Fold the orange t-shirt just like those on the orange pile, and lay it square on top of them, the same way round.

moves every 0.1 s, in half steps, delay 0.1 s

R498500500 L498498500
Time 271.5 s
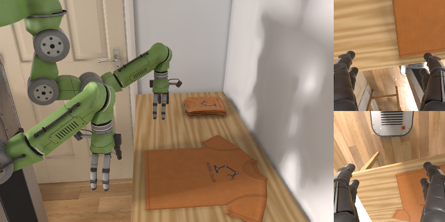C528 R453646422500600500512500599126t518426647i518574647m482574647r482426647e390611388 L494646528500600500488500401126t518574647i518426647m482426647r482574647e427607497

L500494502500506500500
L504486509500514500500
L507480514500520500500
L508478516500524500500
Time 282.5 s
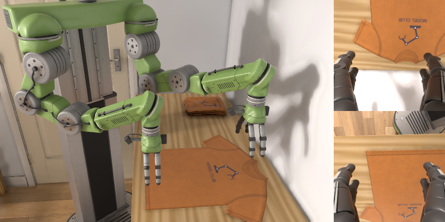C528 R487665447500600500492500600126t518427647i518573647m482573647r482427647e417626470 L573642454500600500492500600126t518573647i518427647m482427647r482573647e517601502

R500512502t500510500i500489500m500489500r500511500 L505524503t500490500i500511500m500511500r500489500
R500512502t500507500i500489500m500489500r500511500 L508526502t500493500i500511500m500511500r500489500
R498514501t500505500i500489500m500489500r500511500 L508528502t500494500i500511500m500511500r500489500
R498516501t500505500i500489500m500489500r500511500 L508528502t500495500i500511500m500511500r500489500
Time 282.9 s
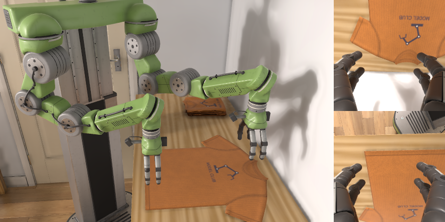C528 R487668447500600500492500600100t518441647i518557647m482557647r482443647e417628470 L576648454500600500492500600100t518559647i518443647m482443647r482557647e519605502

R498516501t500506500i500489500m500489500r500511500 L508530502t500494500i500511500m500511500r500489500
R498516501t500507500i500489500m500489500r500511500 L508532502t500493500i500511500m500511500r500489500
R498516501t500508500i500489500m500489500r500511500 L508534502t500492500i500511500m500511500r500489500
R500516500t500509500i500489500m500489500r500511500 L510534502t500492500i500512500m500512500r500488500
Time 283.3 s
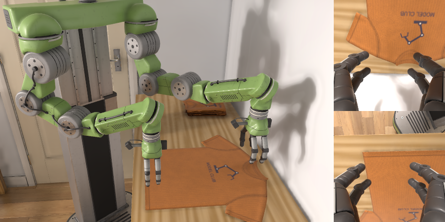C528 R487671448500600500492500600083t518447647i518546647m482546647r482454647e417630470 L578654455500600500492500600082t518552647i518454647m482454647r482546647e519608502

R500516502t500509500i500495500m500495500r500505500 L510532502t500491500i500505500m500505500r500495500
R498516501t500509500i500495500m500495500r500505500 L510534500t500491500i500505500m500505500r500495500
R498518501t500509500i500496500m500496500r500504500 L510534500t500491500i500504500m500504500r500496500
R498518501t500502499i500495499m500495499r500505499 L510534502t500498499i500505499m500505499r500495499
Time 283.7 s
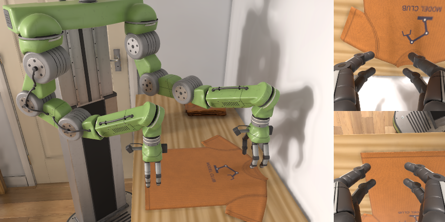C528 R487675448500600500492500600061t518459647i518536647m482536647r482464647e416633470 L580663455500600500492500600060t518540647i518464647m482464647r482536647e521613502

R498518501t500512498i500480496m500480496r500520496 L510534502t500489498i500520496m500520496r500480496
R498516501t500504500i500499500m500499500r500501500 L510534502t500496500i500501500m500501500r500499500
R500516502t500509499i500491498m500491498r500509498 L510534502t500491499i500508498m500508498r500492498
R500516502t500499501i500509502m500509502r500491502 L508534502t500501501i500491502m500491502r500509502
